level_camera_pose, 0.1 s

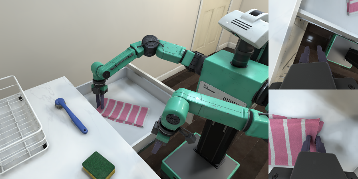R -193 718 761, -4 98 -19, -92 4 39, 14. L 85 600 409, -17 98 14, 39 -6 92, 20. Camera 1500, 0 62 79, 100 0 0
R452680440496598481408504539014 L521650352483598514539494592020

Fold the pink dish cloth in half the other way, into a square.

R453680440496598481408504539007
